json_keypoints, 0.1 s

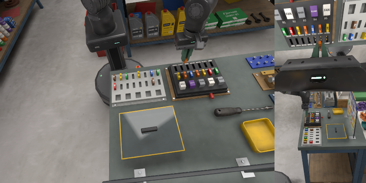R 522 339 104, 0 -1 -100, -11 -99 1, 8. Base. Camera 926 81 588, -52 3 -86, 21 97 -9
{"arm": {"points": [522.3, 340.1, 224.1, 523.4, 352.7, 103.9, 520.2, 325.2, 104.2]}, "base": [0.0, 0.0, 0.000]}

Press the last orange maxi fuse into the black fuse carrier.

{"arm": {"points": [528.9, 391.3, 223.0, 529.6, 400.9, 102.9, 527.4, 381.0, 103.0]}, "base": [0.1, 0.1, 0.000]}
